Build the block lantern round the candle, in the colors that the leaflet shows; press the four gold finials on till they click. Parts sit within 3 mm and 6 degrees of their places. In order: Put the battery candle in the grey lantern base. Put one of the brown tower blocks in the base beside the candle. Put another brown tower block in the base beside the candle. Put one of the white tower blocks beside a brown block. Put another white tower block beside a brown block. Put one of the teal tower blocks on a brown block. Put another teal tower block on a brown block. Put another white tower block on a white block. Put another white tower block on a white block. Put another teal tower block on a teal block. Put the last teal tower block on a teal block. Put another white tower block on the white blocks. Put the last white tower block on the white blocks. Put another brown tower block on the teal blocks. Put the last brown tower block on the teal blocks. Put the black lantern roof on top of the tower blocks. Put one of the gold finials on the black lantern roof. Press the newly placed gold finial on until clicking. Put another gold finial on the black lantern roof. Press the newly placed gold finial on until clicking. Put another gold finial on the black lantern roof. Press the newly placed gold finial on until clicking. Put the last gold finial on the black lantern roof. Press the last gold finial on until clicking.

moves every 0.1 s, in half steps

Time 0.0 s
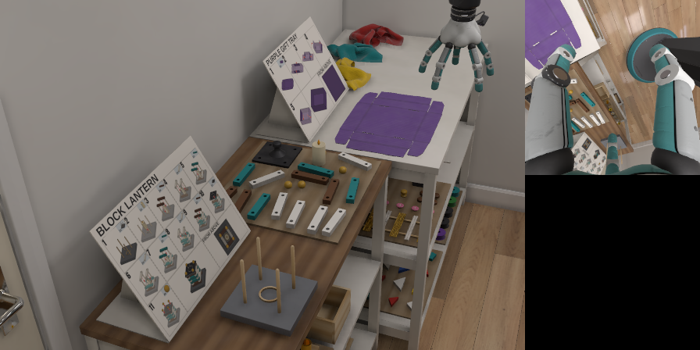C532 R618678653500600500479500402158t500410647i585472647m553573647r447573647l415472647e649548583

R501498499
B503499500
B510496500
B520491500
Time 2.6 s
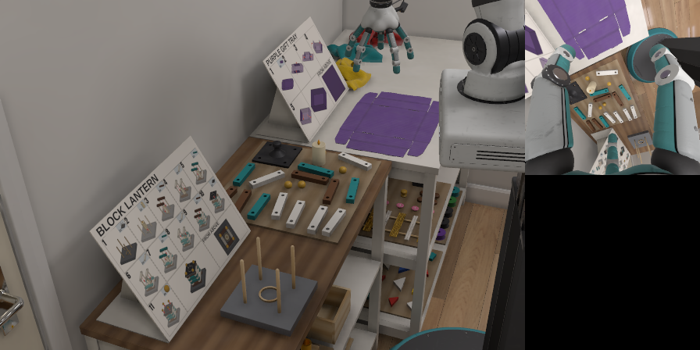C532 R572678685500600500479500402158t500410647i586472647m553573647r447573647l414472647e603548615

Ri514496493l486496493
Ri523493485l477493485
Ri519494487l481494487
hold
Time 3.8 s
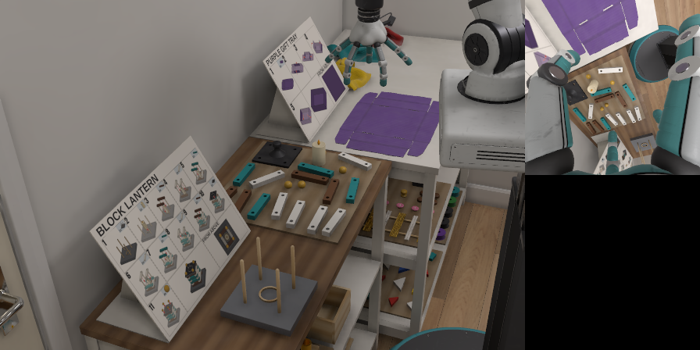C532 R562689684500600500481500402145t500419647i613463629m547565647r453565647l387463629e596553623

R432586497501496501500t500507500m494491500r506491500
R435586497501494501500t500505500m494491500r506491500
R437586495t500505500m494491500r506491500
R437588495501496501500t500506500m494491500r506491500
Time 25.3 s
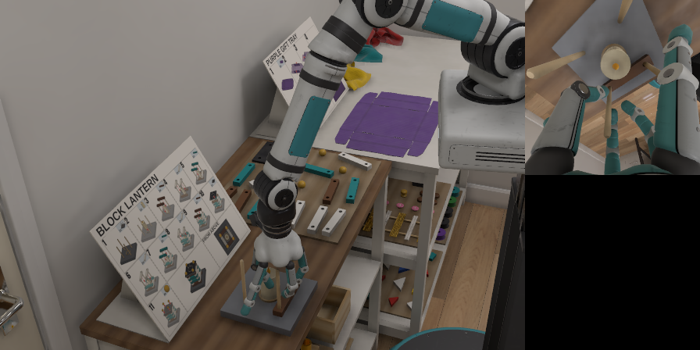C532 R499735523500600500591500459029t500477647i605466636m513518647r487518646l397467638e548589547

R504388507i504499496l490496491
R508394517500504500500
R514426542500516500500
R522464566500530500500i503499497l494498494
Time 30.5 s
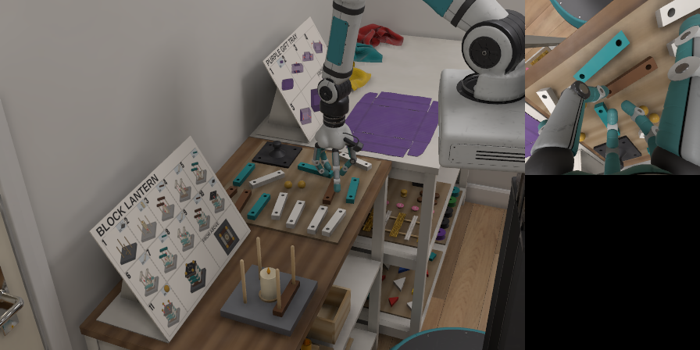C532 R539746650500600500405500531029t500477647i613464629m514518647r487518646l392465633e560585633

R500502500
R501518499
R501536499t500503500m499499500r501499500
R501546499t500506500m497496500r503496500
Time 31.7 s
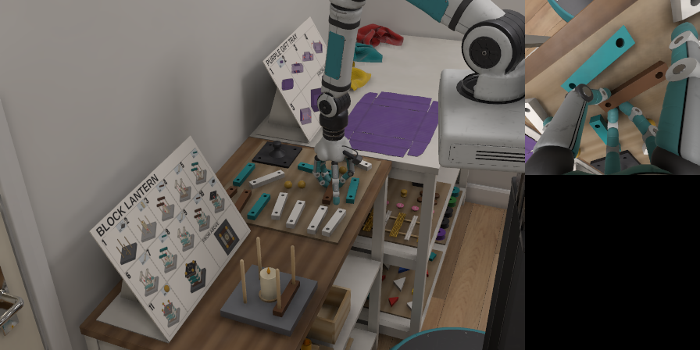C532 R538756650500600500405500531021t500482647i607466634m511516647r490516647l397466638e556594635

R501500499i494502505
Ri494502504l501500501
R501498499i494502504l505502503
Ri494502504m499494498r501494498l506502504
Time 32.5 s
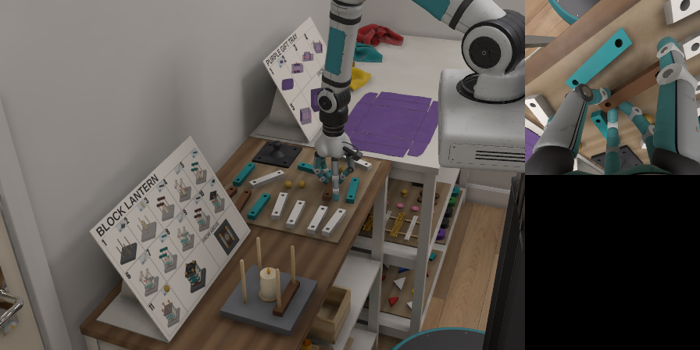C532 R538751650500600500405500531021t500482647i595470643m511515647r489515647l403469642e557591634

R501408499
R500390494
R496386487
R486396470
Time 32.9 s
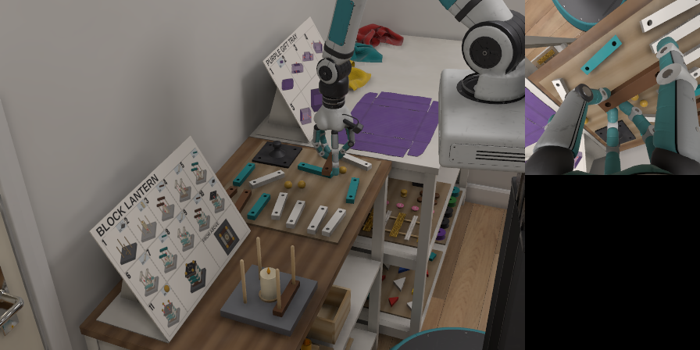C532 R538728648500600500405500531021t500482647i594470643m511515647r489515647l404469642e565573626

R473410446500502500500
R464432425500504500500
R456458410
R452480403499502499500m500494498r500494498
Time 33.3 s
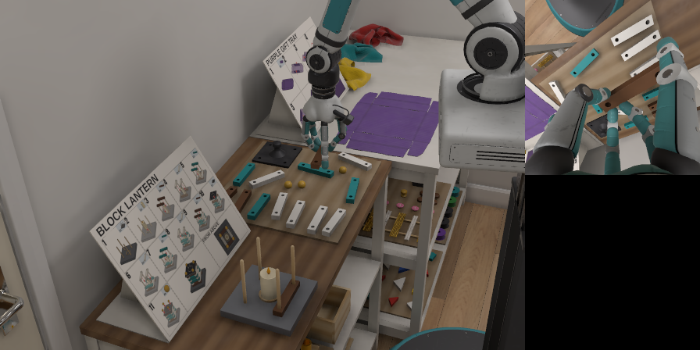C532 R529716631500600501406500533021t500482647i594470643m511515647r489515647l404469642e568562612

R451492398497504500500
R451496398
R450496400499502501500
R450498400500502500500
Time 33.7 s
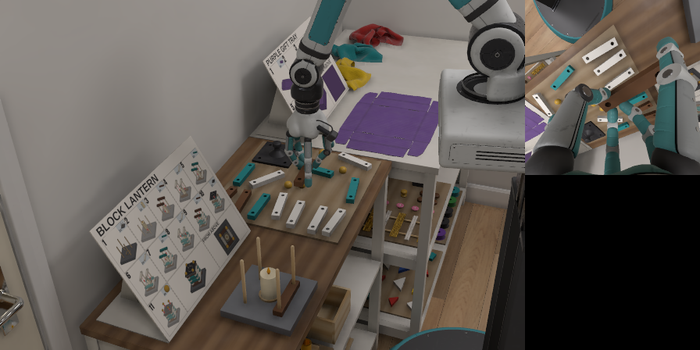C532 R518715610500600501406500535021t500482647i594470643m511515647r489515647l404469642e563562599

R450500400499504501500
R451500398
R450500400499502501500
R450502400499502501500
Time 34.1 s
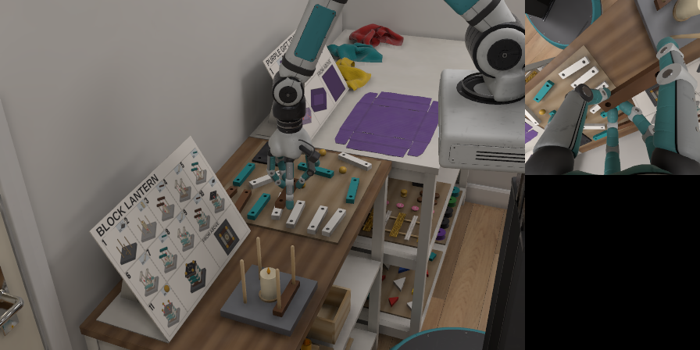C532 R507716588500600501407500537021t500482647i594470643m511515647r489515647l404469642e558564587

R450504400499504501500
R453504400
R451506401497502500500
R451506401497502500500
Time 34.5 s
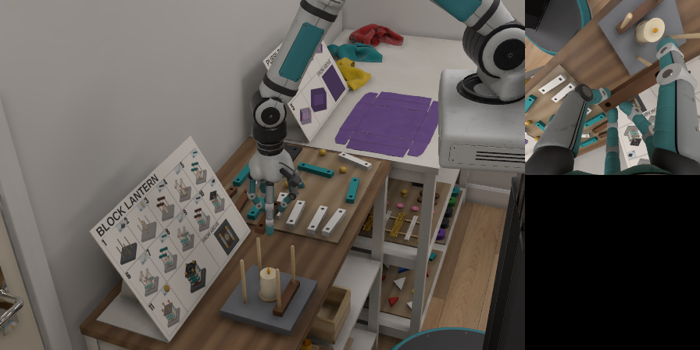C532 R496717566500600500408500539021t500482647i594470643m511515647r489515647l404469642e553569575

R452508403499504501500
R458508414
R468506435
R481502461
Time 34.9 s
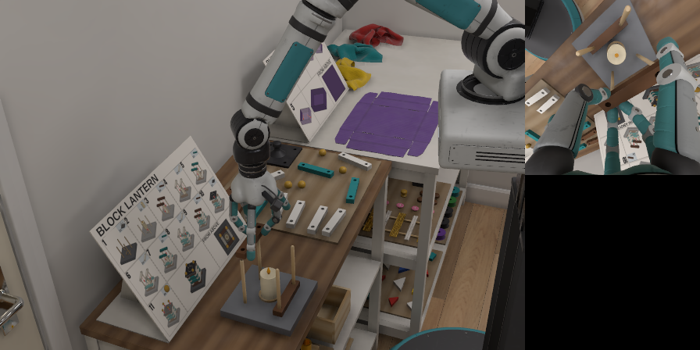C532 R487719549500600501409500541021t500482647i594470643m511515647r489515647l404469642e549576565

R494498484
hold
hold
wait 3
R503498503
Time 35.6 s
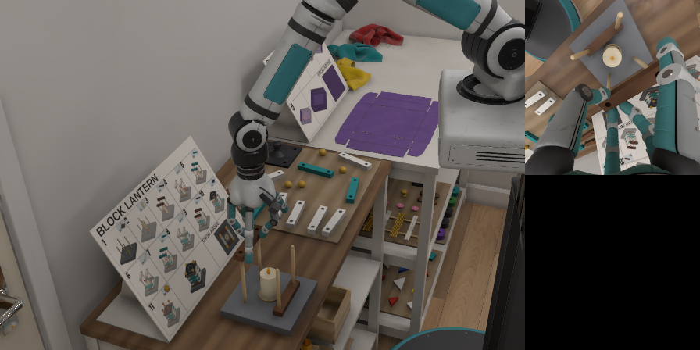C532 R486719548500600500409500541021t500482647i594470643m511515647r489515647l404469642e549577564

hold
R503498503
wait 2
R503506503
R503514503
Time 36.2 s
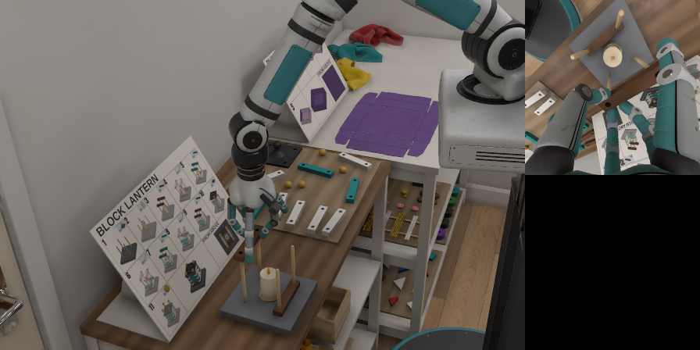C532 R486720548500600500409500541021t500482647i594470643m511515647r489515647l404469642e549577565

R503518503
R504518502
R504526502
R503540500
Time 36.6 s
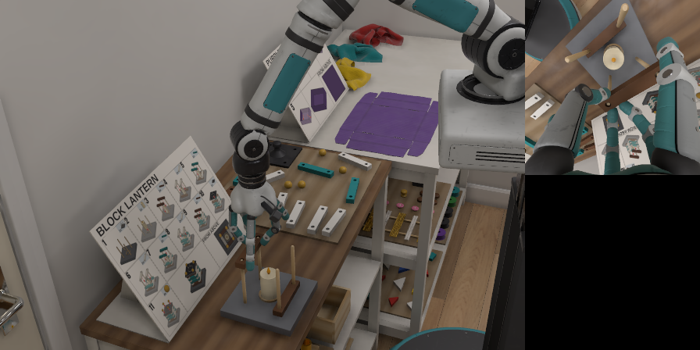C532 R487726548500600500409500541021t500482647i594470643m511515647r489515647l404469642e546580564

R501556501
R501568501
R501572501
R503568503t500506497m501495498r499495498
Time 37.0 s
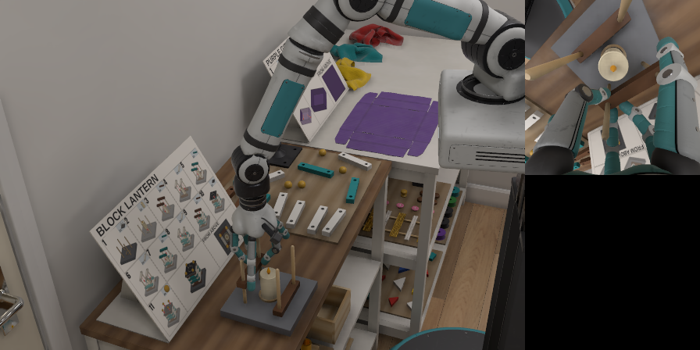C532 R486741548500600500409500541021t500482647i594470643m511515647r489515647l404469642e541591563

R503554503t500502499m500498499r500498499
R504538502t500499500m500501500r500501500
R503518500
Rm501501500r499501500
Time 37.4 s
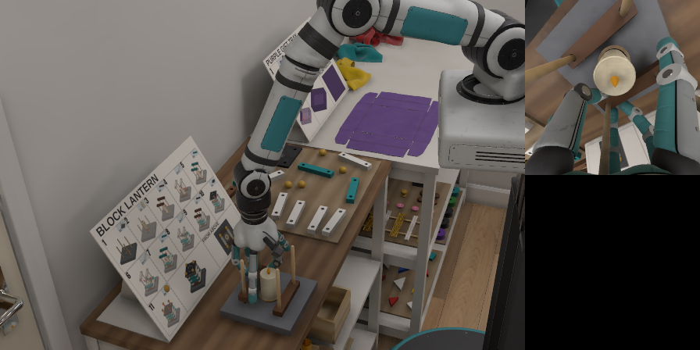C532 R487748548500600500409500541024t500480648i594470643m511516647r489516647l404469642e538598562

Rt500499500m501501500r499501500
Rt500497500m502502500r497503500
R501498501t500496499m503503500
Ri505498497m502502500r498502500l495498497
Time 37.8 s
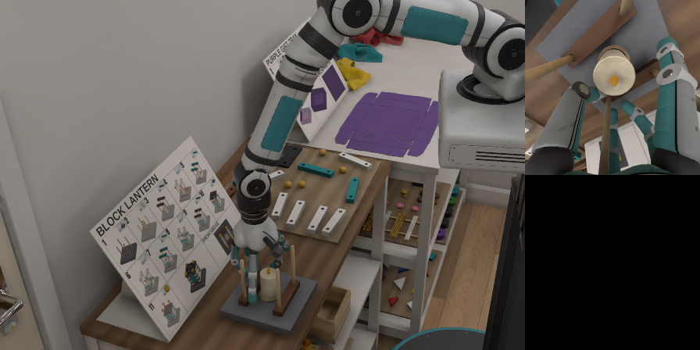C532 R487748548500600500409500541030t500477647i594470643m513519647r487519647l404469642e538598562

R501494501t500499500i511496492l490497493
R501478501i514495490l489497492
R503456503t500501500l489496491
R504428502i509497493l492497493
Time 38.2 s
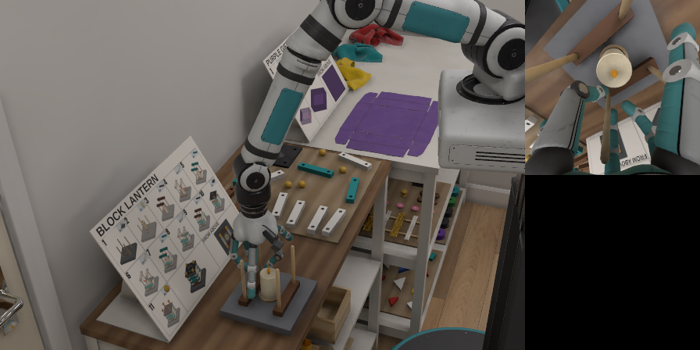C532 R487742548500600500409500541031t500476647i608465634m514519647r486519647l392465633e539594562

R501406501i505498495r500499500
R501396501l497499497
R505400509i502499498
R515428535501498499500
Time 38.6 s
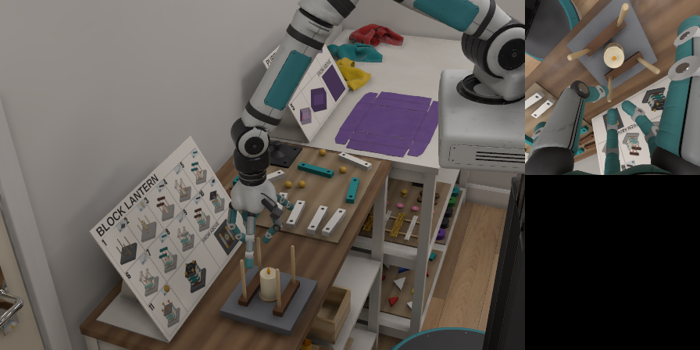C532 R487721550499600500409499540030t500477647i612463629m514519647r486518647l388464630e547579565

R524464565
R530502586499496499500
R532526592
R534540591500496500500
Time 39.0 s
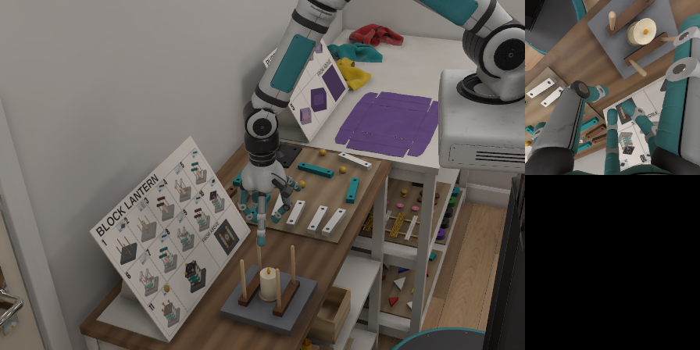C532 R493723567500600499408500538030t500477647i613463629m514519647r486518647l388463629e549574573

R532542589501494501500
R534544591501494501500
R534544591501496499500
R532546589501496499500
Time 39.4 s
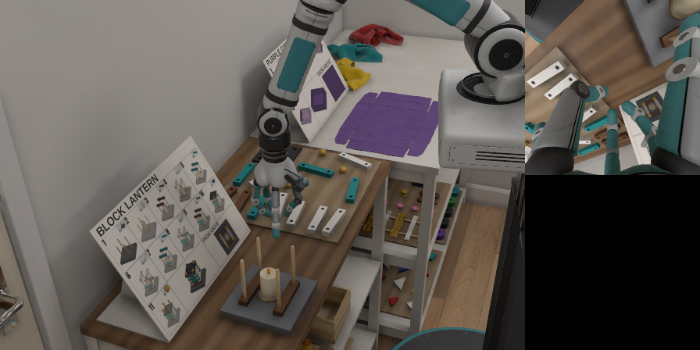C532 R500733586500600500406500534030t500477647i613463629m514519647r486518647l388463629e546578584

R533548587500496500500
R531548585501496501500
R530546581501496501500
R525538564
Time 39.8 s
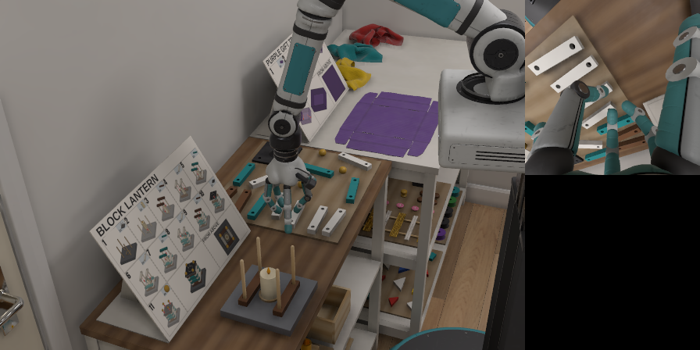C532 R506743604500600500405500532030t500477647i613463629m514519647r486518647l388463629e543585596

R518528546500498500500
R509514525
hold
hold
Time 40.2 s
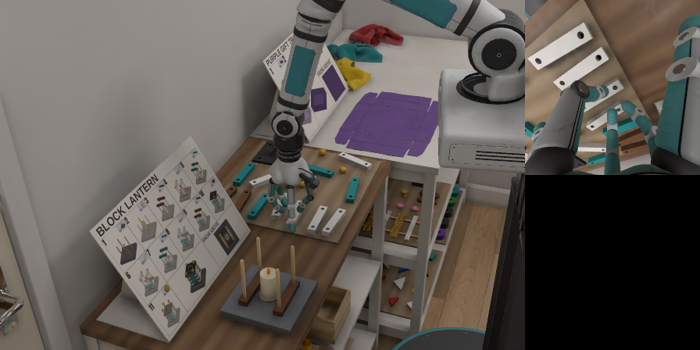C532 R507746608500600500405500531030t500477647i613463629m514519647r486518647l388463629e542588600

hold
hold
R501518501
R501538501t500502500m498498500r501498500
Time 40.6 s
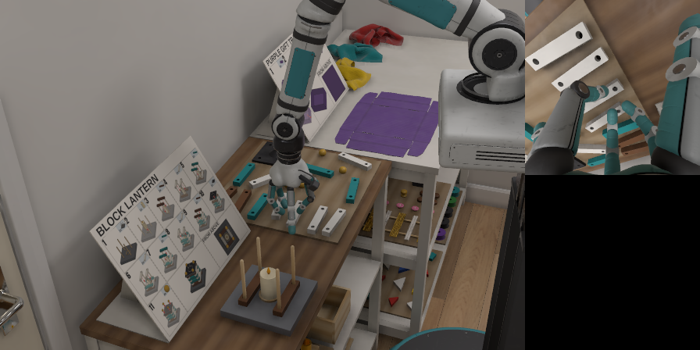C532 R507749608500600500405500531030t500477647i613463629m514519647r486518647l388463629e541589600

R503546500t500506500m497495500r503496500
R503540500m497495500
R501524501t500506500m496495500r504496500
Rt500503498m498498498r502498498
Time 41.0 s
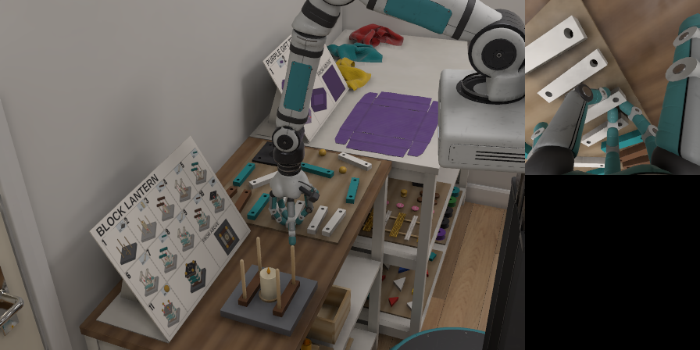C532 R507756608500600500405500531022t500481648i613463629m511516648r489516648l388463629e538596601

Rt500506496i497501503m497495497r502495497l504501504
Ri494502505l506502505
R503496500t500508497i494502505m498494498r502494498l506502505
R503476500t500507497i494502505l506502505
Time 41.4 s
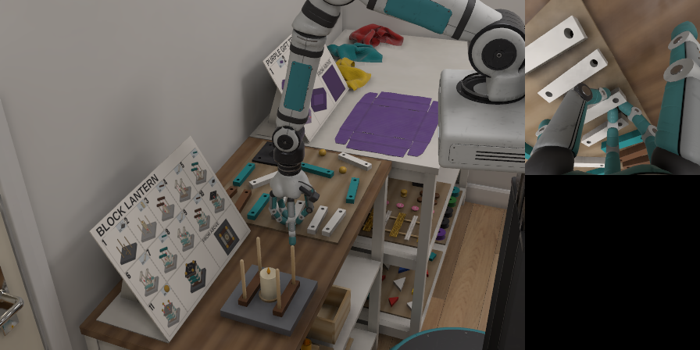C532 R507755608500600500405500531021t500481647i607465634m510515647r490515647l393465634e538596601

R503452500i494502505l506502505
R501422501i494502505r501495498l506502504
R501400501500502500500i494502504m499494497l506502504
R500390497500508500500i497501502r501494497l505502503
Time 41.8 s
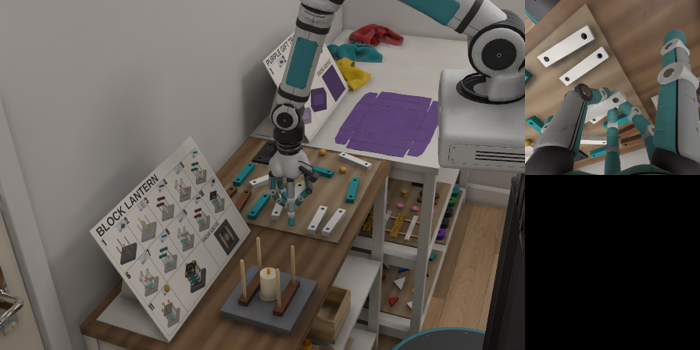C532 R507738608499600500405499532021t500481647i600467640m510515647r490515647l400467639e544583600

R500396492500514500500l506502503
R498418489500524500500i497501502l505502503
R497440484500534500500
R494454478499538499500
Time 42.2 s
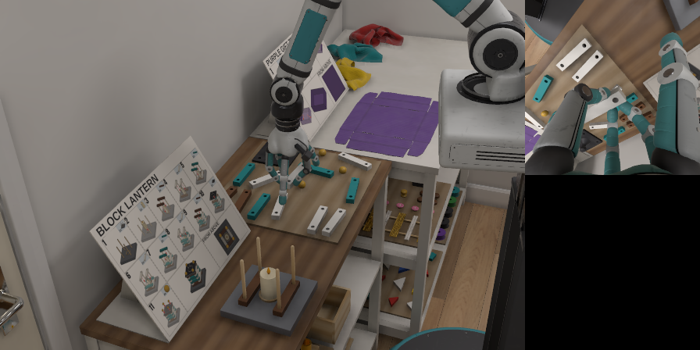C532 R507722605499600500414499550020t500481647i598468641m510515647r490514646l405469642e554570596

R494460473499538499500
R492468467500538500500m500495498r500495498l501500501
R489476458500538500500
R488486454500538500500
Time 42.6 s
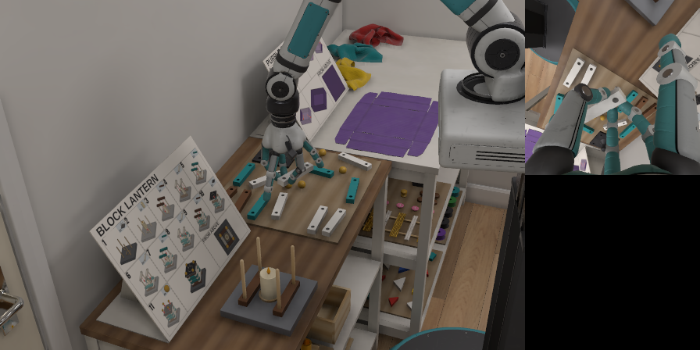C532 R504716597500600500431500573021t500481647i597468642m511515647r489515647l406469643e557566591

R488494454500538500500
R488498454500540500500
R488498454499540501500
R488498454499538501500
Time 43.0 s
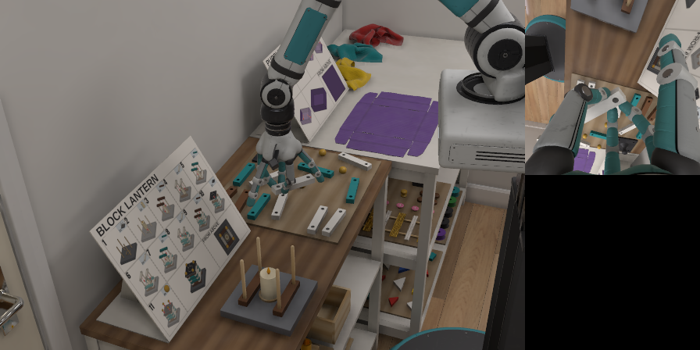C532 R501716586500600500455499589021t500481647i597468642m511515647r489515647l406469643e556566585

R488500454499538501500
R488502451500538500500
R490502453499538499500
R488500454499538501500t500508496m501495498r499494498
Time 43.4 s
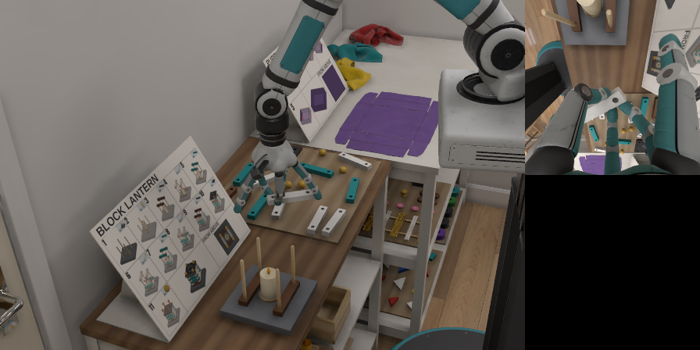C532 R498716576500600500482500598021t500481647i597468642m511515647r489514647l406469643e554568580

R487500455499538501500
R488502454500538500500
R488504451500538500500
R488504451499538501500
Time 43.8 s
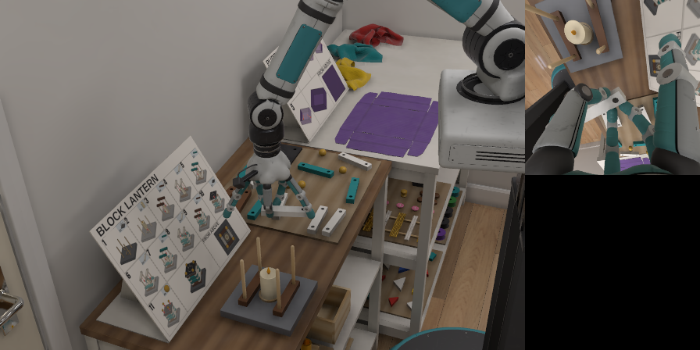C532 R495717565500600501510499599021t500481647i597468642m511515647r489514647l406469643e553570574

R488502454499538501500
R488504451500538500500
R486504448500536500500
R486504448499526501500
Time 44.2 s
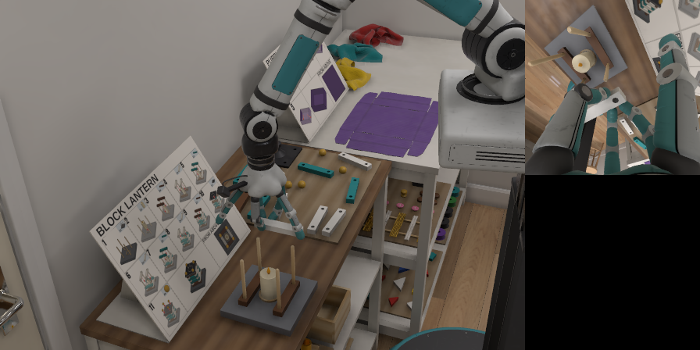C532 R491718554500600501536499593021t500481647i597468642m511515647r489514647l406469643e551573568

R488504454499516501500
R494502473
R500500492
hold
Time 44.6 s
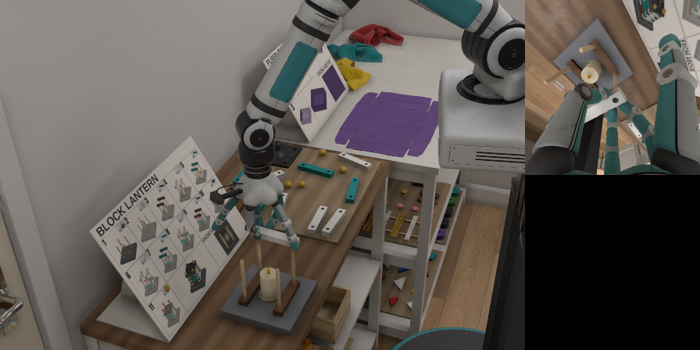C532 R490719549500600500541500591021t500481647i597468642m511515647r489514647l406469643e550575565

hold
R501504501
R501514501500498500500
R501518501
